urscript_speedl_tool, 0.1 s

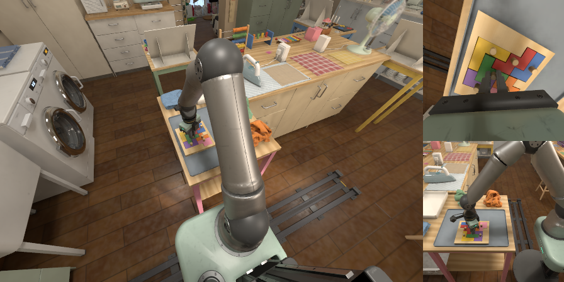R -106 648 534, 0 100 0, 59 0 81, 12. Camera 683, 0 80 61, 100 0 0

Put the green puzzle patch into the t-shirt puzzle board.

speedl(in_tool([0.003, 0.003, 0.001, 0.00, 0.00, 0.00]), a=5)
rq_move(255)
